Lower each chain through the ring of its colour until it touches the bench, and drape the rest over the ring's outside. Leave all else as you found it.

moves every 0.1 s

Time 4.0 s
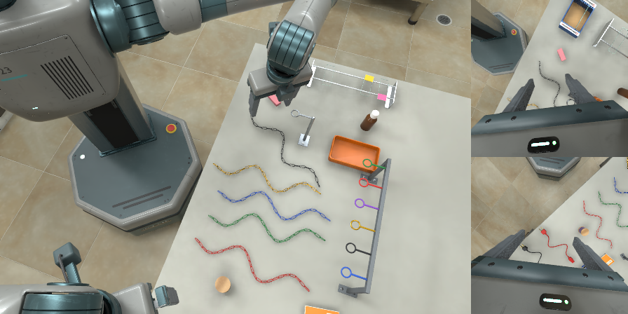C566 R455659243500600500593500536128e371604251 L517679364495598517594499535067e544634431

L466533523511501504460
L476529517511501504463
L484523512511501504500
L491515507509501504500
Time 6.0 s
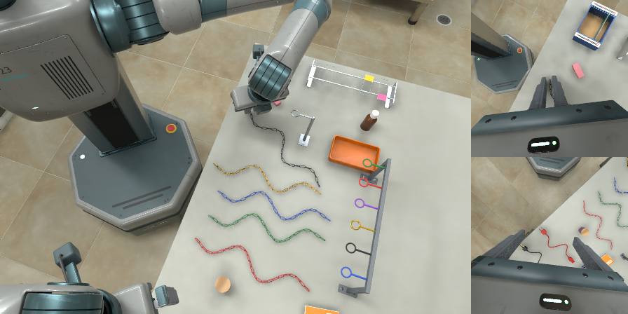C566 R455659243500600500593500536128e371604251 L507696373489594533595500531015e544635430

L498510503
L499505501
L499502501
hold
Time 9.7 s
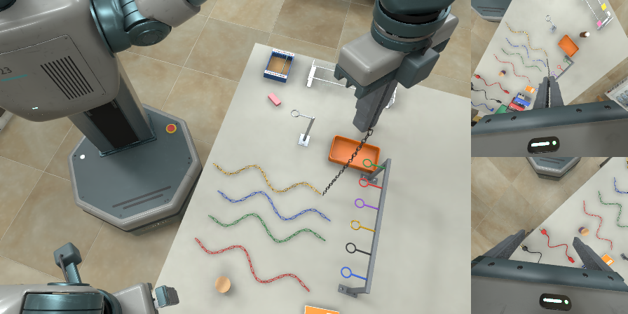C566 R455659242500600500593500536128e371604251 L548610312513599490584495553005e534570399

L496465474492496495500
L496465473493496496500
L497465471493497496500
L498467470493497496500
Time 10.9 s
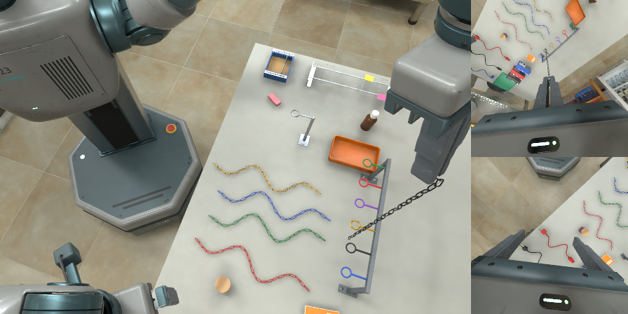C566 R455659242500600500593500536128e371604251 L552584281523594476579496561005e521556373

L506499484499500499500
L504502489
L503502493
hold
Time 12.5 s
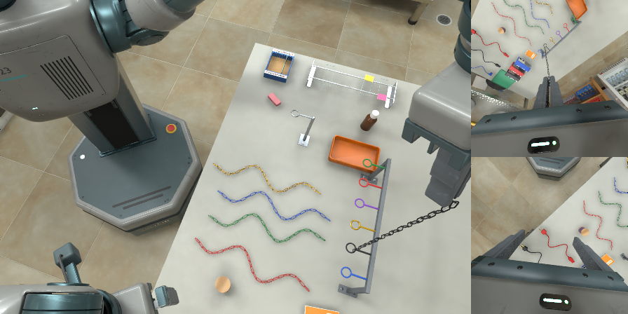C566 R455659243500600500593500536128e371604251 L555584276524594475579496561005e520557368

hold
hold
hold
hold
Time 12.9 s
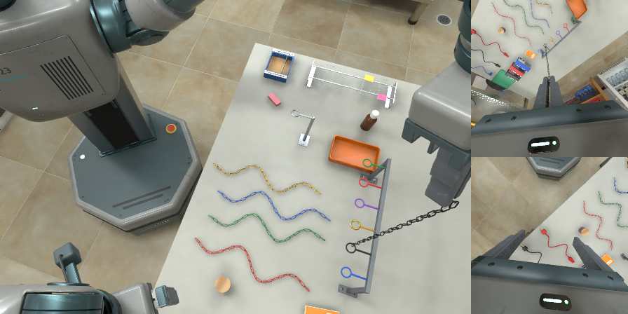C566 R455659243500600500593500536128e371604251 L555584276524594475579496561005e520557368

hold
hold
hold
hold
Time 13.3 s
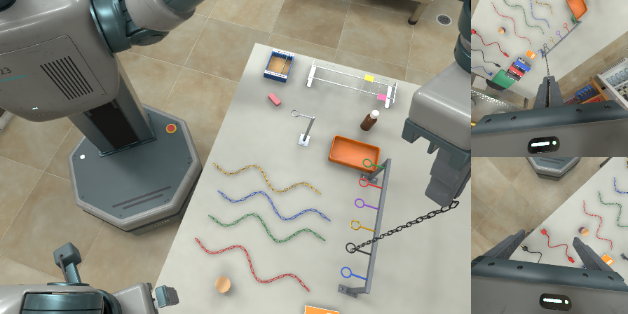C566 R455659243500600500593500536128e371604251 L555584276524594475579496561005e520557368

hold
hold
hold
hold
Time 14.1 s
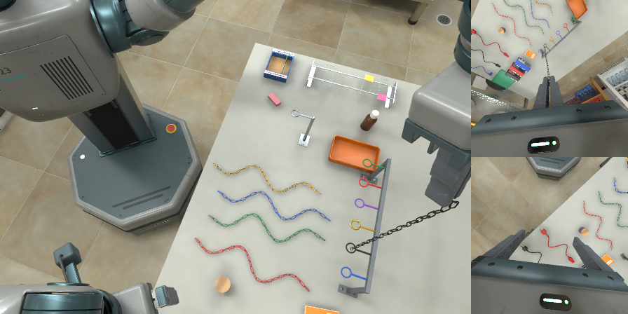C566 R455659243500600500593500536128e371604251 L555584276524594475579496561005e520557368

hold
hold
hold
hold
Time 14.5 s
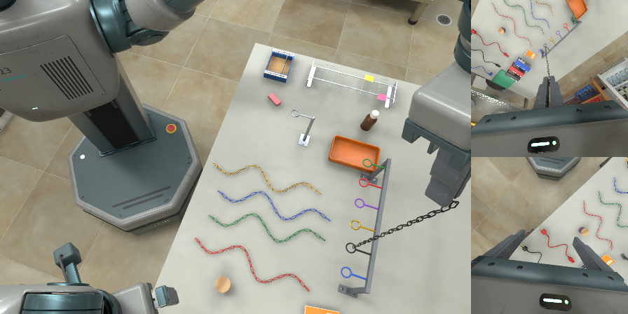C566 R455659243500600500593500536128e371604251 L555584276524594475579496561005e520557368

hold
hold
hold
hold
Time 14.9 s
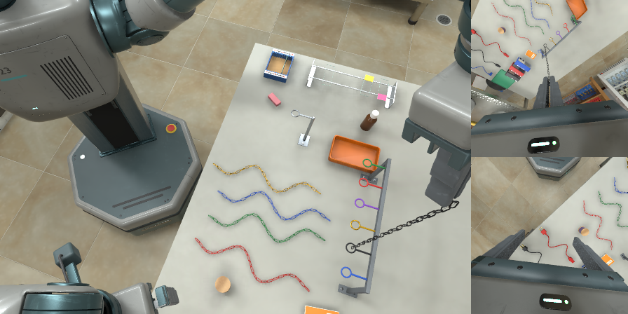C566 R455659243500600500593500536128e371604251 L555584276524594475579496561005e520557368

hold
hold
hold
hold
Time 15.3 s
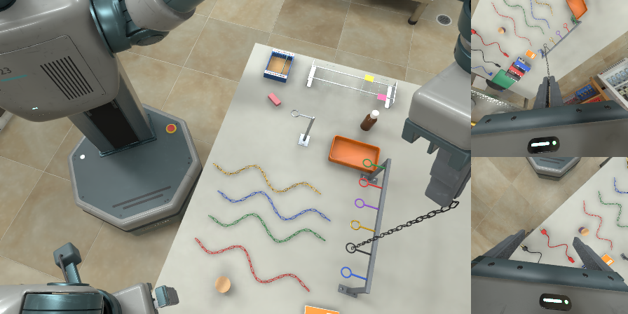C566 R455659243500600500593500536128e371604251 L555584276524594475579496561005e520557368

hold
hold
hold
hold
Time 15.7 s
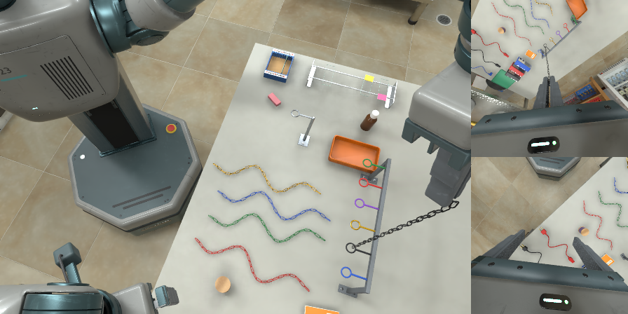C566 R455659243500600500593500536128e371604251 L555584276524594475579496561005e520557368

hold
hold
hold
hold
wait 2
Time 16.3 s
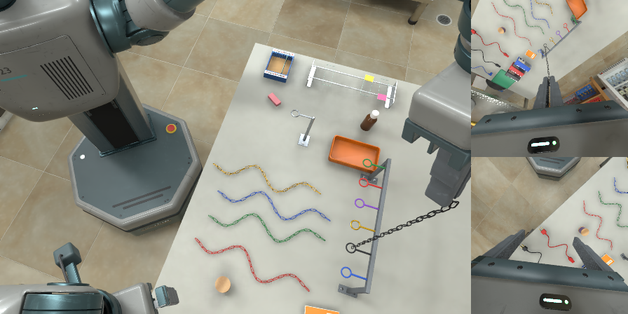C566 R455659243500600500593500536128e371604251 L555584276524594475579496561005e520557368

L499499502
hold
L499500502
L499501501
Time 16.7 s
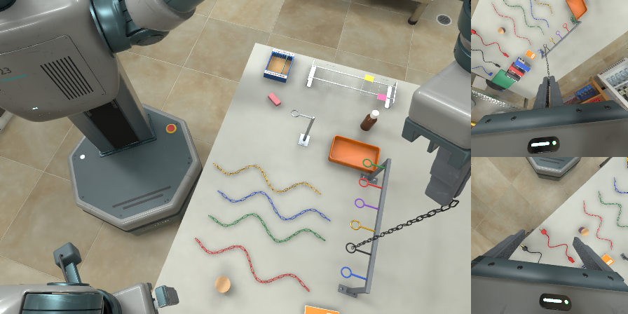C566 R455659243500600500593500536128e371604251 L555585276524594475579496561005e520557369

L499501501
L499501501
L499502502
L499502502
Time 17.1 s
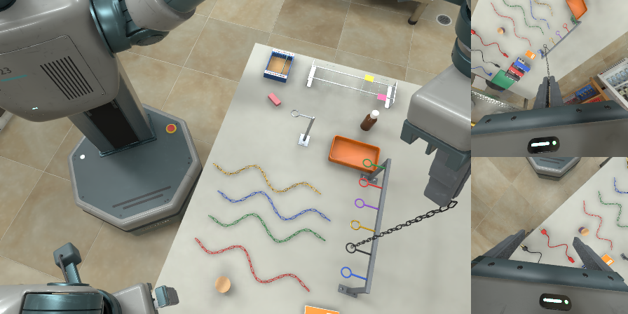C566 R455659243500600500593500536128e371604251 L555586276524594475579496561005e520557369

L499503502
L499509501
L499517501
L499528501
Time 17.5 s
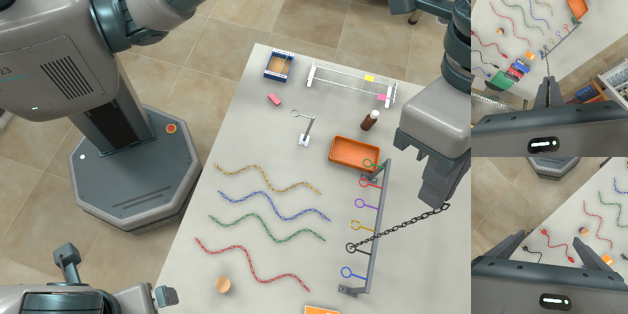C566 R455659243500600500593500536128e371604251 L555590277524594475579496561005e522558370

L499537501
L499546501
L498551501
L498551501
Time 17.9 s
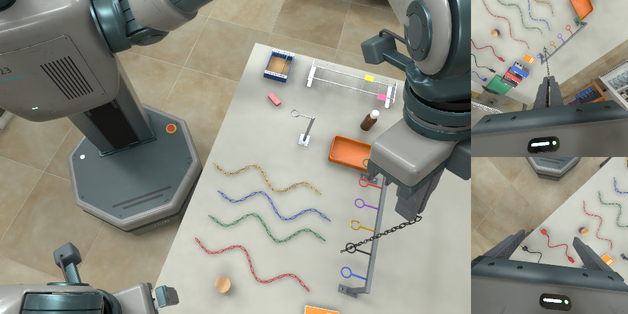C566 R455659243500600500593500536128e371604251 L555607277524594475579495561005e527564375

L498546501
L498538501e514518502
L497530501
L489521501500500501500
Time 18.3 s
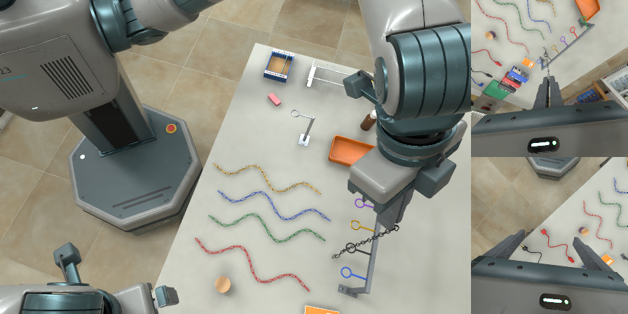C566 R455659243500600500593500536128e371604251 L555620277524594475579496561005e532570377

L480515502501499502500
L468512502502498503500
L459514502503498503500
L452519502504497504500
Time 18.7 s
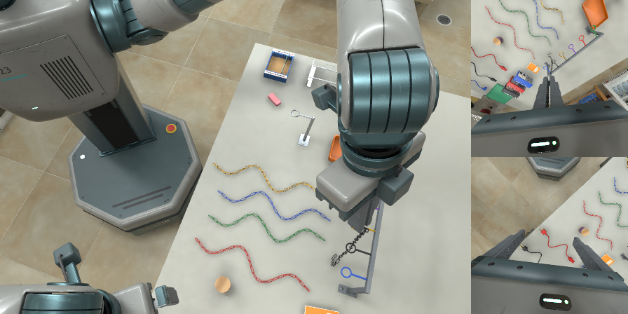C566 R455659243500600500593500536128e371604251 L544626277522595478578497563005e532569377

L448526503504497504500
L447533503504497505500
L450539503504497505500
L456545503504497506500e500508480
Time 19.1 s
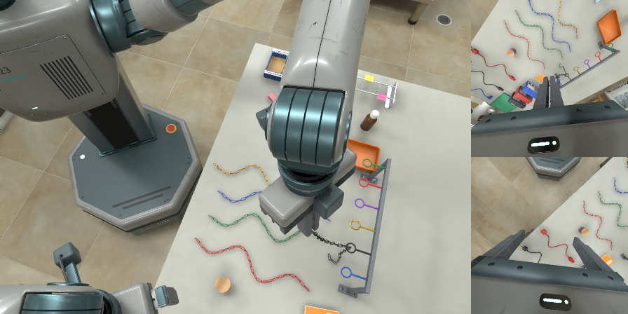C566 R455659243500600500593500536128e371604251 L527638277518597483575497566005e530567373

L462550503504496506500e502512478
L470554502504496505500e503515477
L477556502504497505500e504518476
L485559501504497505500e506522476
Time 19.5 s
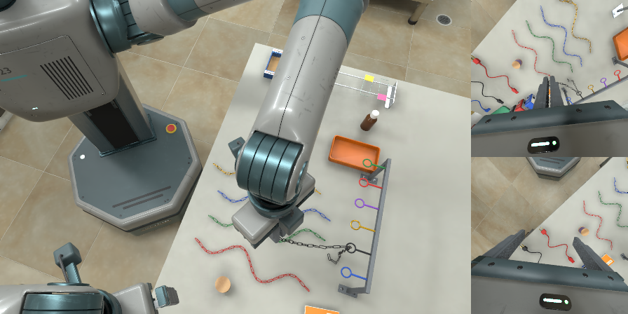C566 R455659243500600500593500536128e371604251 L517657277512599489572499569005e531572366

L493560501504497505500e508526477
L502561500504496505500
L509560500504497505500
L518557500503497505500
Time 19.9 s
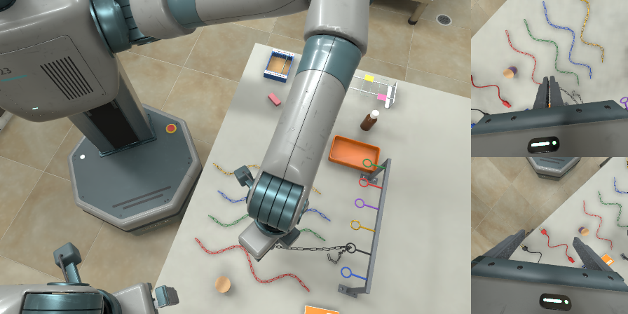C566 R455659243500600500593500536128e371604251 L518679277506600495570499572005e534581358

L525554500503497504500
L529547500503496504500
L530539499503497503500
L525528500502498502500
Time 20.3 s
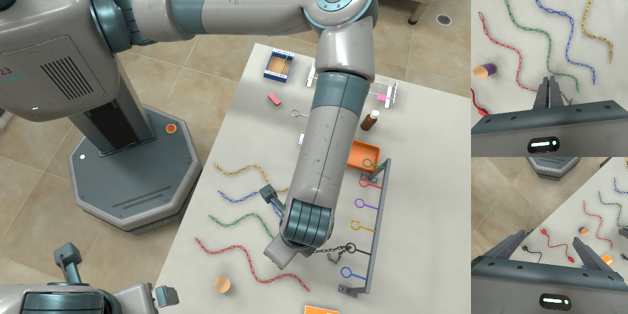C566 R455659243500600500593500536128e371604251 L528695277501600499567500574005e538591355

L519518500501498501500
L511509500
hold
L501500500500500500500
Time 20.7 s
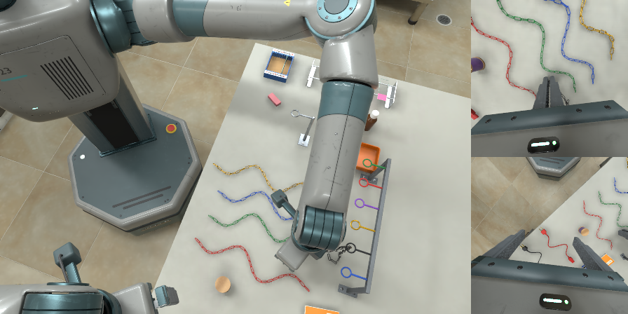C566 R455659243500600500593500536128e371604251 L532699277500600500566500575005e539595354

hold
L499499501
hold
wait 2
L499499501500500500510
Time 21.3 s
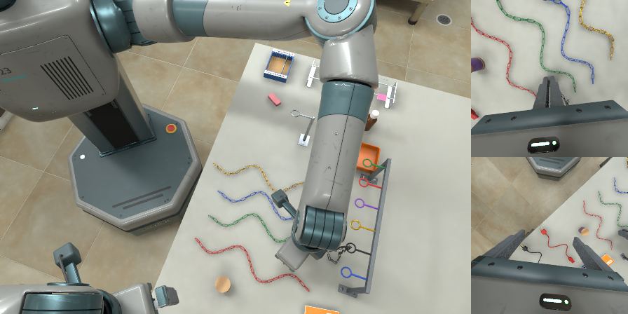C566 R455659243500600500593500536128e371604251 L532699277500600500566500575005e539595354

hold
hold
L497493501
L495485503500499500500
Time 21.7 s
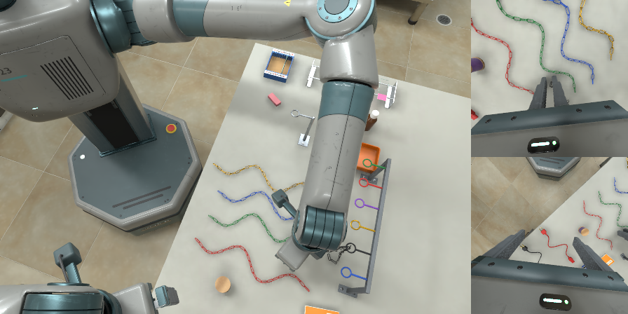C566 R455659243500600500593500536128e371604251 L532699277500600500566500575015e539595354

L487477510500498500500
L477474519e501487515
L465476528500498500500e501485519
L456481535500498500500e501485520
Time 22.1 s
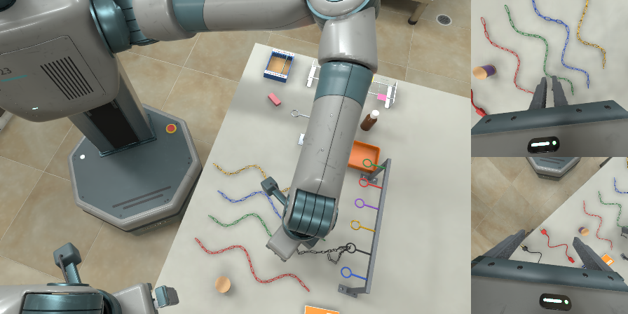C566 R455659243500600500593500536128e371604251 L526691282500600500564500577015e539590360

L450487540500497500500e500485519
L448492543501497500500e499487516
L447498544e498489511
L447502544501498500500e497491506
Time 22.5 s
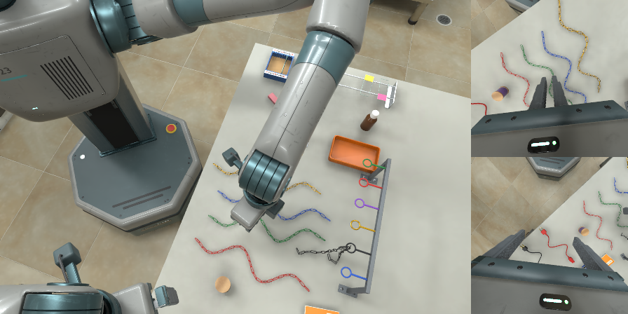C566 R455659243500600500593500536128e371604251 L508688295501600499562500579015e538585367

L451505540501498501500
L457507535501497501500
L467507527
L475507520501498501500
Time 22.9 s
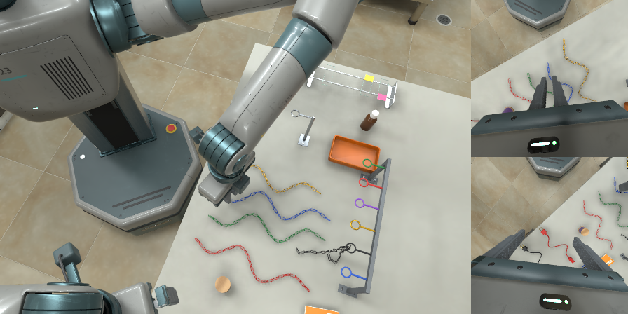C566 R455659243500600500593500536128e371604251 L492690307501600500559500580015e537582367

L485505513
L492503507500499500500
hold
hold
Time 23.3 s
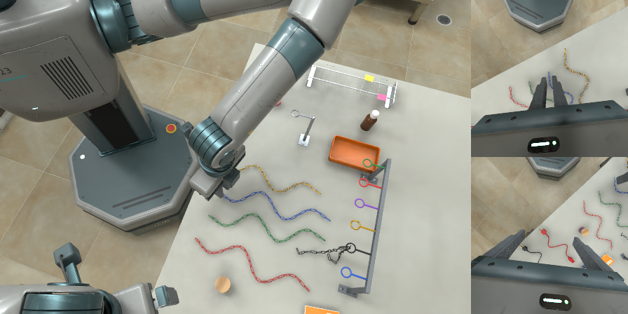C566 R455659243500600500593500536128e371604251 L489692310500600500558500581015e536581366

hold
hold
hold
L499499500
hold
L500499500
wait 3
